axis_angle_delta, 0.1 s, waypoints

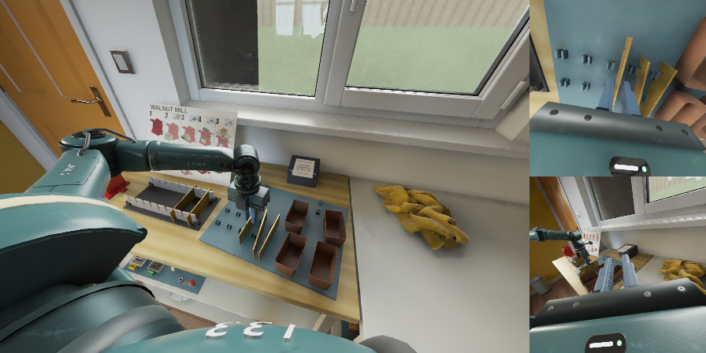R 428 -239 1062, 49 87 0, 87 -49 0, 16. L 407 278 856, 0 -1 -100, 12 -99 1, 14. Base. Head 31 39. Camera 103 44 1325, 67 40 -63, 51 -86 0

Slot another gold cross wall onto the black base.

right position: 0.0 0.0 0.0
left position: 0.0 0.0 -1.1; rotation: 0.03 -0.99 0.15 0.1
base: 0.0 0.0 0.0
head: -0.1 0.0
